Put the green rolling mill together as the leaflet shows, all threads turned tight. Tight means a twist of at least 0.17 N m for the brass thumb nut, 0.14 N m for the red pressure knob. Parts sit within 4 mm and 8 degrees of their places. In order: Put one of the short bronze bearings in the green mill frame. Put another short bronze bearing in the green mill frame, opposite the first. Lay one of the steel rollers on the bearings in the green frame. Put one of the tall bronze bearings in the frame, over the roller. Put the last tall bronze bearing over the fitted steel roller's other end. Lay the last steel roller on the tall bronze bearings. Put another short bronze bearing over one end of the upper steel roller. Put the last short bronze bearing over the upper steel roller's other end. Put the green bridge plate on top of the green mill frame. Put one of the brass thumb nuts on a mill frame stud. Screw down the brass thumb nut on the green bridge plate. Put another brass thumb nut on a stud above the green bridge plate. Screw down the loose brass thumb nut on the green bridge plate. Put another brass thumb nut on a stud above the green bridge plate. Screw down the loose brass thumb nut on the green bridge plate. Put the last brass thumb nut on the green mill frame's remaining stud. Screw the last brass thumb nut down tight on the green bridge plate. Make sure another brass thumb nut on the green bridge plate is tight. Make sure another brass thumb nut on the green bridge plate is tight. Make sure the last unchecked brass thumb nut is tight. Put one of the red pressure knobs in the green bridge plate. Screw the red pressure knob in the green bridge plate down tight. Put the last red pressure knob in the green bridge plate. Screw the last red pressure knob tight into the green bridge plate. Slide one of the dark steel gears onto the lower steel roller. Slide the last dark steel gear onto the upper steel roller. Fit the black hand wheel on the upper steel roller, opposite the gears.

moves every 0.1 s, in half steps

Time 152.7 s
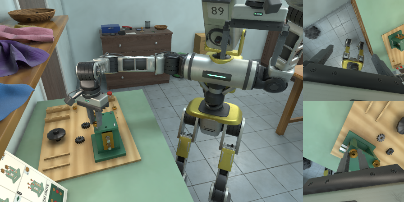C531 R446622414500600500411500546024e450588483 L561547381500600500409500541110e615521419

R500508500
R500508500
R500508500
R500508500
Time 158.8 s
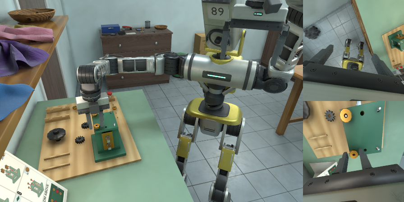C531 R446625414500600500589500546032e450589483 L561547381500600500409500541110e615522419

R500500500502386499500
R500500500500386500500e500496504
R500500500500388500500
R500500500500388500500
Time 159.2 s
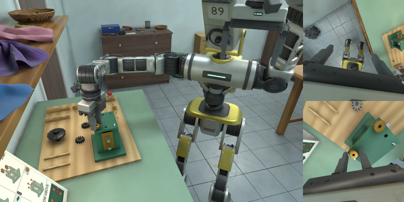C531 R446625414500600500522500597032e450589483 L561547381500600500409500541110e615521419

R500500500500386500500
R498500501500386500500
R500500500502386499500
R500500500502386499500
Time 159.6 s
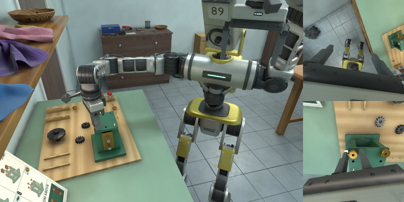C531 R446625414500600500439500579032e450589483 L561547381500600500409500541110e615521419

R500500500500404500468e501494502
R500500500500450500500
R498500501500486500500
hold
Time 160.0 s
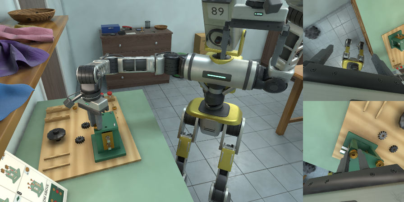C531 R446625414500600500416500555024e450589483 L561547381500600500409500541110e615521419

R498500501501520502500
R498500501501566502500
R498500501500602500500
R498500501500614500500
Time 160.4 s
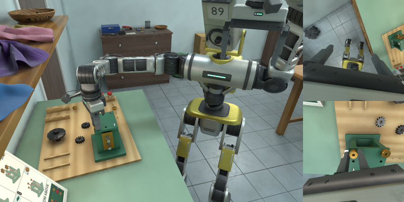C531 R446625414500600500448500585024e450589483 L561547381500600500409500541110e615521419

R498500501501616502500
R498500501501616502500
R498500501498616501500
R500500500498616501500e501492502
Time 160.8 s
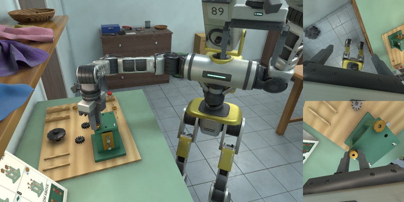C531 R446625414500600500543500590024e450590483 L561547381500600500409500541110e615521419

R499500498500616500500
R499500498500616500500
R499500498499616503500
R499500498499616503500
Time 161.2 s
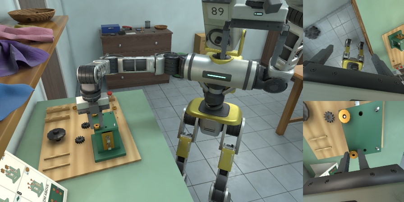C531 R447625414500600500597500523024e450589483 L561547381500600500409500541110e615521419

R499500498498616501500
R497500499498616501500
R496500498498616501500
R496500498499618503500
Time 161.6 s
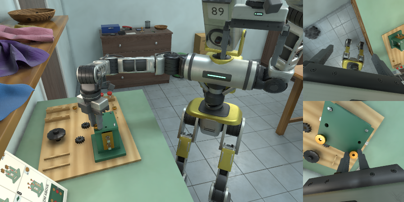C531 R447625414500600500586500448024e450589483 L562547381500600500409500541110e615521419

R496500498499618503500e501496502
R496500498499616503500
R496500498499616503500
R496500500498616501500
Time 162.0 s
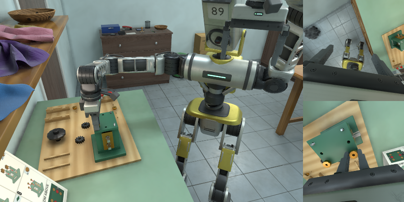C531 R447625414500600500513500401024e450589483 L562547381500600500409500541110e615521419

R496500500498616501500
R496500500501618502500
R496500500501618502500e501496502
R496500500501616502500
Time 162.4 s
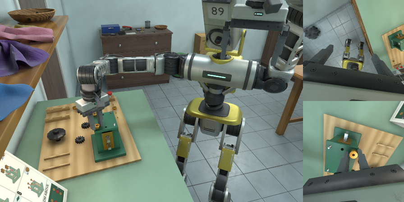C531 R447625414500600500424500435024e450589483 L561547381500600500409500541110e615521419

R496500500500598500500
R496500500498552501500
hold
R497500502501502502500
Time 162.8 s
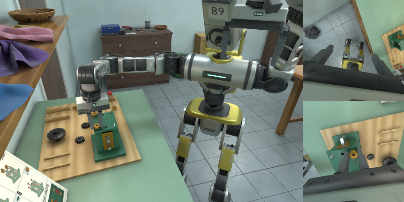C531 R447625414500600500406500465024e450589483 L561547381500600500409500541110e615521419

hold
hold
R500500500500500500500
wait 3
R498500501500500500510
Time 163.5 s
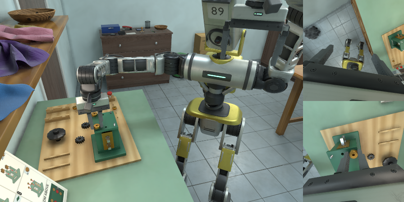C531 R447625414500600500406500465024e450589483 L561547381500600500409500541110e615521419

R498500501500500500508
R500500500
hold
R500500500500488500500
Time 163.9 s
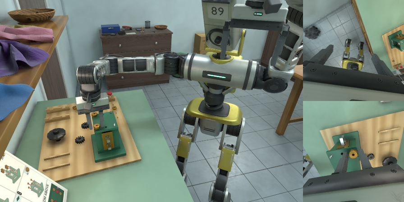C531 R446625414500600500406500466032e450589483 L561547381500600500409500541110e615521419

R500500500500446500500
R498500501500404500500
R498500501500388500500
R500500500500388500500
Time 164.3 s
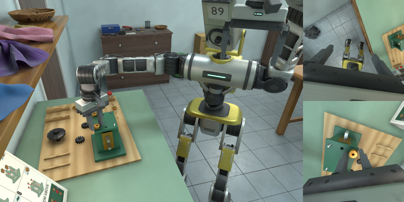C531 R446625414500600500443500418032e450590483 L561547381500600500409500541110e615521419

R500500500500386500500
R500500500500386500500
R500500500500386500500
R500500500500386500500
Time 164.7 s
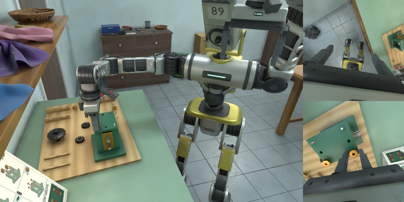C531 R446625414500600500526500403032e450590483 L561547381500600500409500541110e615521419

R500500500500386500500e503492501
R500500500500386500500
R500500500500386500500
R500500500500386500500
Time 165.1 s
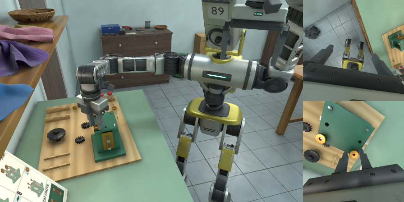C531 R446625414500600500591500458032e450589483 L561547381500600500409500541110e615521419

R500500500500388500500
R500500500500388500500
R500500500500386500500
R500500500500386500500
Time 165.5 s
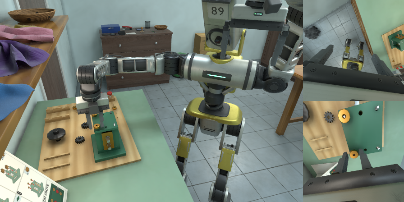C531 R446625414500600500595500532032e450590483 L561547381500600500409500541110e615521419

R500500500502386499500
R500500500502386499500
R500500500500386500500e502494503
R500500500500386500500
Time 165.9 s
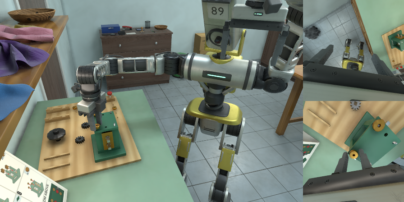C531 R446625414500600500526500597032e450589483 L561547381500600500409500541110e615521419

R500500500500386500500
R500500500500386500500
R500500500500386500500
R500500500502398499468
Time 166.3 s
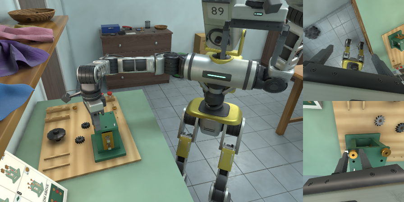C531 R446625414500600500442500582032e450589483 L561547381500600500409500541110e615521419

R500500500502440499500
R500500500500480500500
R498500501
R498500501500512500500
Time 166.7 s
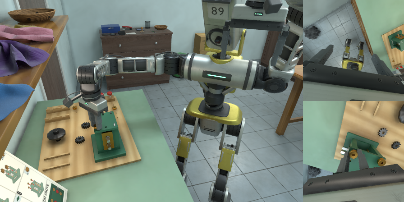C531 R446625414500600500422500563024e450590483 L561547381500600500409500541110e615521419

R498500501500554500500
R498500501501596502500
R498500501501614502500e502496499
R498500501500616500500
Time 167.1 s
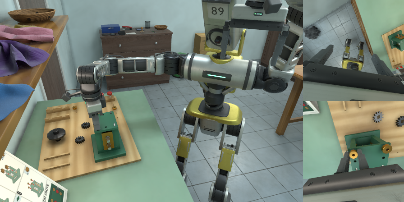C531 R446625414500600500473500596024e450589483 L561547381500600500409500541110e615521419

R498500501500614500500
R498500501501614502500
R500500500501614502500
R499500498499614503500
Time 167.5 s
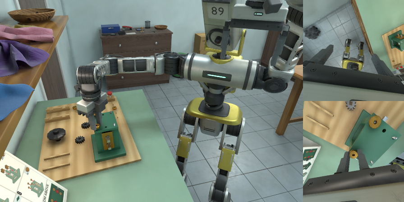C531 R446625414500600500547500588024e450590483 L561547381500600500409500541110e615521419

R499500498498614501500e502496503
R499500498498614501500
R497500499498614501500
R497500499500614500500
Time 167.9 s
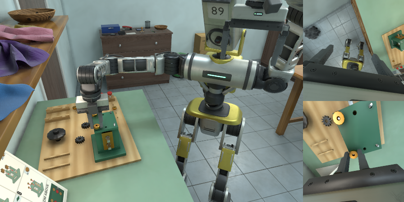C531 R447625414500600500599500510024e450589483 L561547381500600500409500541110e615521419

R497500499500616500500
R496500498499616503500
R496500498499614503500e503494501
R496500498499614503500
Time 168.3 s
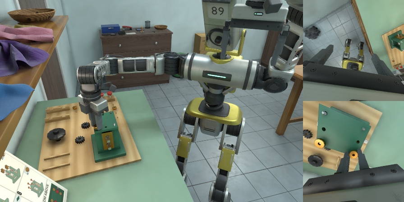C531 R447625414500600500571500430024e450589483 L561547381500600500409500541110e615521419

R496500498499616503500
R497500499499616503500
R496500500499614503500
R496500500500614500500
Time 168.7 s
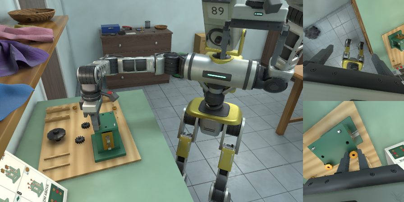C531 R447625414500600500502500400024e450590483 L561547381500600500409500541110e615521419

R496500500500614500500
R496500500501614502500
R496500500501616502500e499496498
R496500500501604502500
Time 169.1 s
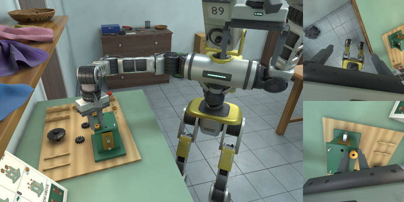C531 R447625414500600500418500443024e450590483 L561547381500600500409500541110e615521419

R497500502501562502500
hold
hold
R500500500500500500500
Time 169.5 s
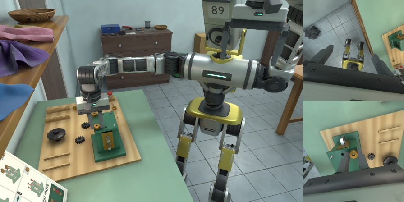C531 R447625414500600500406500467024e450590483 L561547381500600500409500541110e616521419

hold
hold
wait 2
R500500500500500500510
R500500500500500500509
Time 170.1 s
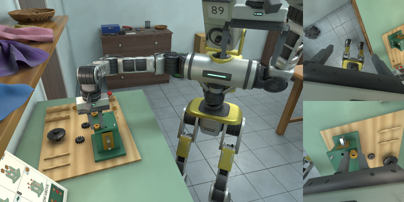C531 R447625414500600500405500467024e450590483 L561547381500600500409500541110e616521419

hold
hold
R498500501500476500500
R498500501500432500500
